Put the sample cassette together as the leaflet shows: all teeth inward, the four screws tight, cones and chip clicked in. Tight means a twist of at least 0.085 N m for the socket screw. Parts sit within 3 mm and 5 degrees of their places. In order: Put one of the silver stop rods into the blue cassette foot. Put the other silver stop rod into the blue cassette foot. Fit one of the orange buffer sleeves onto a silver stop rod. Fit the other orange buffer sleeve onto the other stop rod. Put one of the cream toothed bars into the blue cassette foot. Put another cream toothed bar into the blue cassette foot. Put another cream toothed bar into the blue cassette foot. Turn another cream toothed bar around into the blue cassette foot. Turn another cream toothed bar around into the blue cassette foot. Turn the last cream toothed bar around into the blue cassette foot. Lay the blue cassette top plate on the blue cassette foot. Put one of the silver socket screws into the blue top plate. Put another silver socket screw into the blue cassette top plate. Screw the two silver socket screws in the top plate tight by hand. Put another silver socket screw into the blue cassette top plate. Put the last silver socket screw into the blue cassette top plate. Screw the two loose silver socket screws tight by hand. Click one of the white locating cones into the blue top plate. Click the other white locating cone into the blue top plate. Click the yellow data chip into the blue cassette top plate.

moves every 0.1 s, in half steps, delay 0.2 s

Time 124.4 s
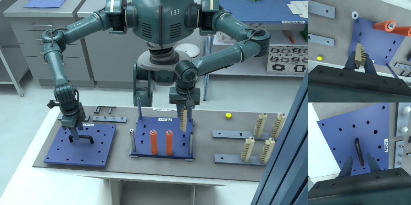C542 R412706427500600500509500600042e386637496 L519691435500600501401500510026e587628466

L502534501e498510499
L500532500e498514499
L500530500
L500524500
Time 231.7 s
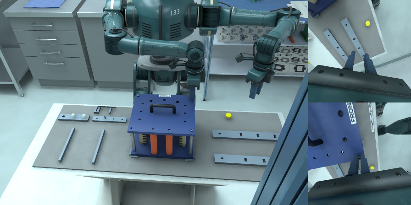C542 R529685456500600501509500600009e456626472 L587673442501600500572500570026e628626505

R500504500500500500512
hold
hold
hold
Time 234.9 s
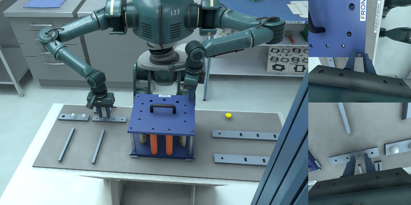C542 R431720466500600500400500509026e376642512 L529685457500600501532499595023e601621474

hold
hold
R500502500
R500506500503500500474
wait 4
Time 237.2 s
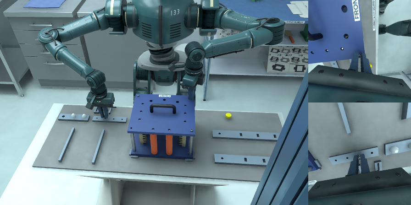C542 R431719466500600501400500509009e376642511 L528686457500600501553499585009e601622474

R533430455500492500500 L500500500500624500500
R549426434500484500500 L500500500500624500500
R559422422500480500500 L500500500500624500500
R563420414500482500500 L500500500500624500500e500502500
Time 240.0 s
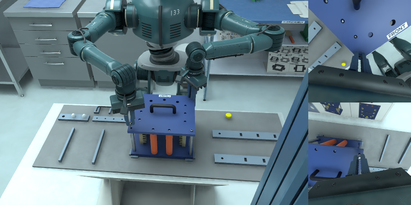C542 R468680416500600500403500476009e421627474 L528686457499600501447499585009e602628474

R500512500
hold
hold
hold
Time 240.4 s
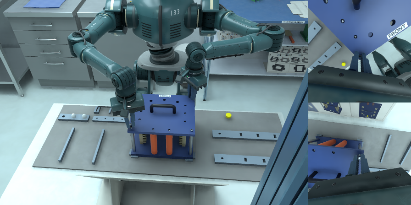C542 R468683416500600500403500476009e421628474 L528686457499600501447499585009e602628474

R500510500
R500520500
R500518500
hold
hold
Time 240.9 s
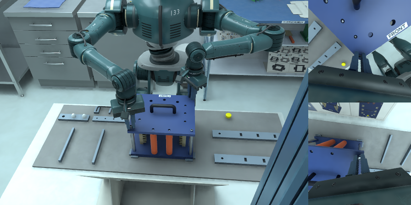C542 R468685416500600501403501475009e421630474 L528686457499600501447499585009e602628474

L503500500501498498510
L503500500500498497508
hold
hold
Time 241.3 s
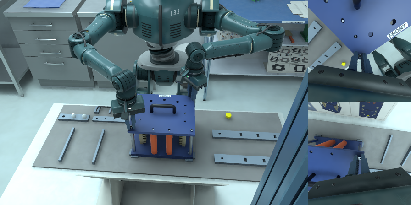C542 R468685416500600500403500475009e421630474 L529686457500600501447499585016e602628474

R500502500500526500500 L498500499500472500500e500494500
R500502500500574500500 L498500499499426502500
R500502500500610500500 L499500502500390500500
R500502500500622500500 L500500503502378501500e503496503
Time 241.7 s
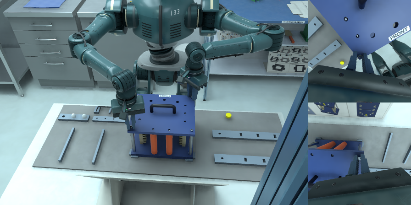C542 R468685416500600500401500489009e421630474 L529686457500600501435499576017e602628474

R500502500500626500500 L500500500500376500500
R500502500502626501500 L500500500500374500500
R500502500502624501500 L498500499500374500500e502490501
R498502499500624500500 L498500499500376500500
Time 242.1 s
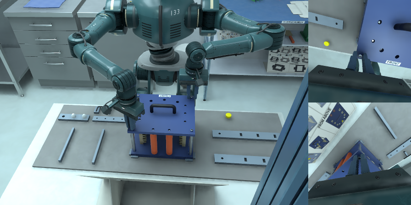C542 R468685416500600500428500569009e421629474 L529686457500600501400500499017e602627474

R498502499500626500500e499494502 L498498499500376500500
R498502499500626500500 L499500502500376500500
R498502499500624500500 L500500500500376500500
R498502499500624500500 L500502500500376500500
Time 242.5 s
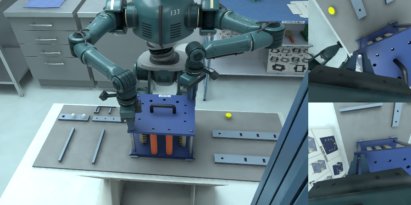C542 R468685416500600500509500600009e421629474 L528686457499600500439500421017e602626474

R498502499502626501500 L498500499500374500500
R498502499502624501500 L498500499500374500500e496494499
R498502499500624500500 L498500499500376500500
R497502500499624502500e500488500 L500500500500376500500
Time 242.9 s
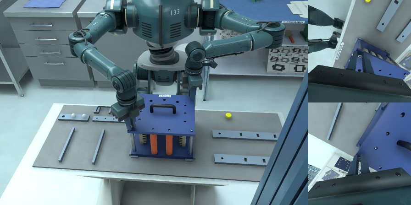C542 R468686416500600501584500555009e421628474 L528686457500600500524500403017e602625474

R497502500502626501500 L500500500500376500500
R499502502502626501500 L501500498500376500500e497490500
R499502502502624501500 L498500499500374500500
R499502502502624501500 L498498499500374500500
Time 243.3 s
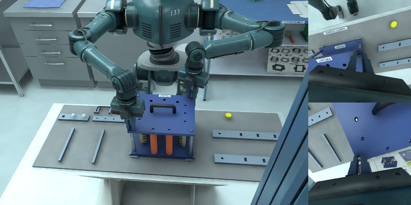C542 R468686416500600501595500468009e421627474 L529686457500600500591500458017e602624474

R499502502502624501500 L500500500500376500500
R499502502502624501500 L500500500500376500500e497490500
R499502502502624501500 L500500500500376500500
R499502502502626501500 L500498500500376500500
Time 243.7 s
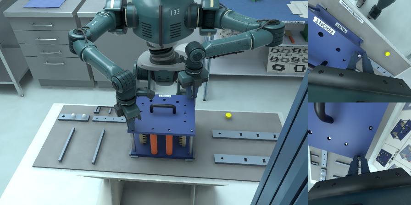C542 R468686416501600501535500406009e421626474 L528686457500600500589500545017e601623474

R500502500502598501500 L500500500501402498500
R500502500500550500500 L500500500501448498500
R500502500500514500500
hold
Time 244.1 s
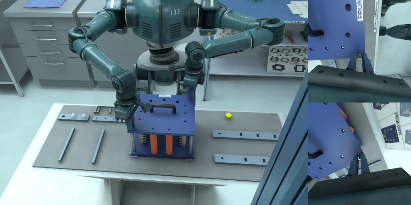C542 R468686416500600501460501408009e421625474 L529686457500600501534499594017e601622474

hold
R500502500500500500510 L500500500499502502483
R500502500500500500509
L500500500500500500500
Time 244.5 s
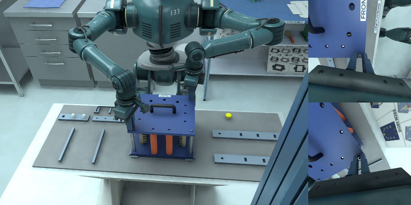C542 R468686416500600500458501409010e421625474 L529686457500600501531499595017e601622474

R500498500500498500500
hold
hold
R500500500500474500500 L500500500500526500500
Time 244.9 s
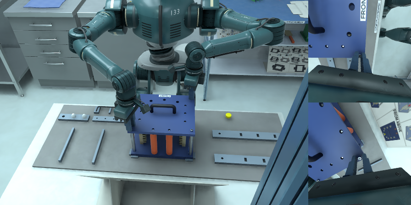C542 R468686416500600501458501409018e421625474 L529686457500600501532499595008e601622474

R500500500500426500500 L500500500500574500500e500502500
R500500500500390500500 L500500500500610500500
R500500500500376500500 L500500500500624500500
R500500500500374500500 L500500500500626500500e500502500
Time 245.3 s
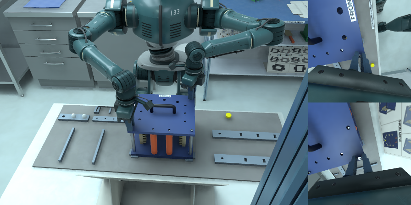C542 R468686416500600501491501400018e421625474 L529686457500600500562500579008e601622474

R501500498500376500500 L500500500500624500500
R501500498498376499500 L500500500500624500500
R500502500498374499500 L500500500500624500500
R500500500500376500500 L499500502500624500500e500502500
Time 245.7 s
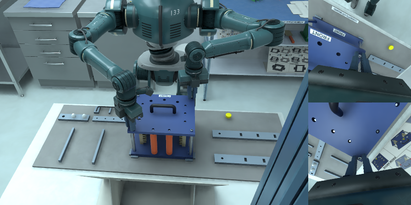C542 R468686416500600501572501431018e422626474 L529686457500600500600500501008e601623474

R500500500500376500500 L499500502500624500500
R500500500500376500500 L499500502500626500500
R500500500500374500500 L499500502500626500500
R500498500500374500500 L499500502500626500500e504502501
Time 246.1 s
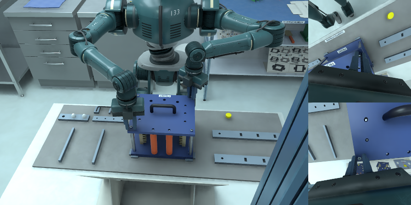C542 R468686416500600501599500514018e422628474 L528686457500600500563500423008e602624474

R500500500498376499500 L502500501500624500500
R500500500498376499500 L502500501500624500500
R500500500500376500500 L502500501500624500500e502502501
R502500501500376500500 L502500501500624500500
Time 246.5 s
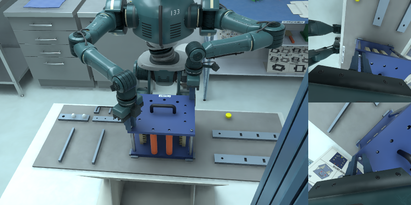C542 R468686416500600500551500586018e421628474 L528686457499600500479500402008e602625474

R502500501500376500500 L502500501500626500500
R499500502500374500500 L502500501500626500500
R499500502500374500500 L502500501500624500500e500502500
R500500500500376500500 L502500501500624500500
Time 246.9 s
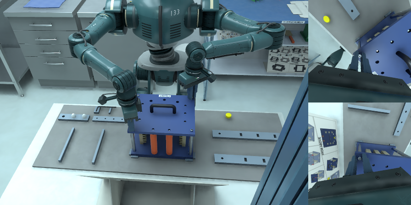C542 R468686416500600500465500594018e421629474 L528686457499600500410499456008e602626474

R500498500500376500500 L502500501500624500500
R500498500500376500500 L503500500500624500500e500502500
R499500502500376500500 L503500500498624499500
R500500500500402500500 L501500498498598499500
